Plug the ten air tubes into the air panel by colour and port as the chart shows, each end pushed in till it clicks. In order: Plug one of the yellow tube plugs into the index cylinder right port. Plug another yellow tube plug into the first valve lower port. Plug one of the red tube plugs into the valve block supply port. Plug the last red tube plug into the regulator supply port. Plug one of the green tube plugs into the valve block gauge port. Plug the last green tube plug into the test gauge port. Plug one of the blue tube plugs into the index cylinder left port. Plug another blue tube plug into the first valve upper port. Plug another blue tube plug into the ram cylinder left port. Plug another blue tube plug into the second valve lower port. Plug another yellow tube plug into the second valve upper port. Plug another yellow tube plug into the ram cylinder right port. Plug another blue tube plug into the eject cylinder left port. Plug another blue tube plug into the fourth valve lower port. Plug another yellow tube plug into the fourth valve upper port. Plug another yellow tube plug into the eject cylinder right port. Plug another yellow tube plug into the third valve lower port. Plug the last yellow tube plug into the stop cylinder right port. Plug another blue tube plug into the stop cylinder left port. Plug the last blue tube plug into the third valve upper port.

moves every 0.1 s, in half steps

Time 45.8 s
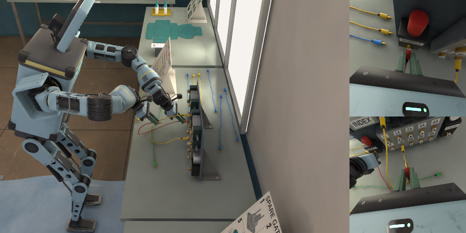C538 R480759579565576501501500400012e430687510 L518789620563578500500499400012e439713674

L520494506500498492500
L502500500500498494500
L496502498500498496500
hold
hold
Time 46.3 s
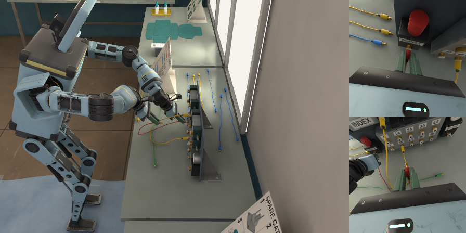C538 R481760579564576501501500400012e430686511 L518789620565576500501499400012e439713675

hold
L498500500500500500514
hold
L498500500
hold
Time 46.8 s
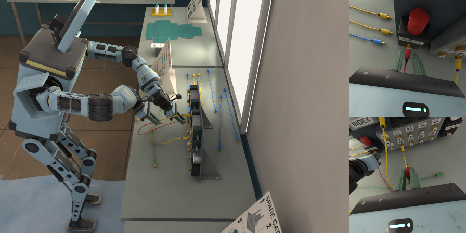C538 R481760579564577501501500400012e430687511 L517789620565576500501499400026e439713675

R500496502 L498498500
R500480508 L492490500
R500460516 L482476500e504472512
R500438524e498460514 L466462504
R500428532e498450520 L456454516
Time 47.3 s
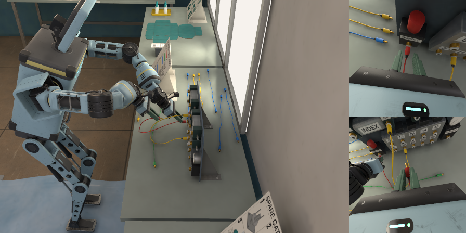C538 R481752582564576501501500400012e430682512 L513784620565576500501500400026e440708678

R500434548 L452466548
R500458558 L454482576500500502500
R500512556 L463498586e486478582
R504564546502500500500 L472504576
R512588532e528550542 L480506556
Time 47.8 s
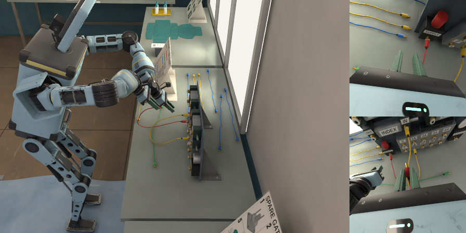C538 R481749596564577500501500400012e434680524 L502780638564576500501499400026e437701699

R522590524e524554540 L486506540502500502500
R536584518e520556534 L494502522
R548584510500500500500e516558528
R556580502e512556526
R560574498e508550524
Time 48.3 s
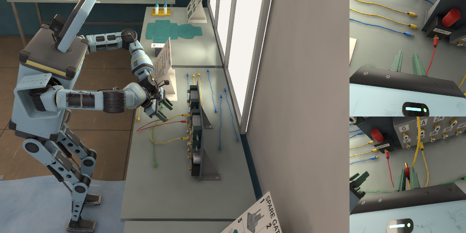C538 R490771600564577501501500400012e439695533 L500781644564577501501500400026e435700703

R558568498
R554564498
R546554496
R536542494
R524526494
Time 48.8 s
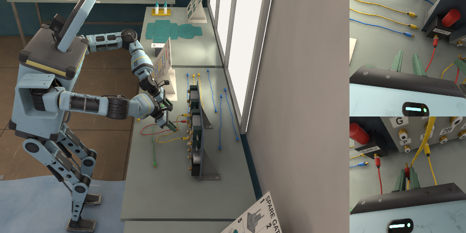C538 R504788600564577501501500400012e440708539 L500781644564577501501500400026e435700703

R514516496
R506508498
hold
hold
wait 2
R512498494
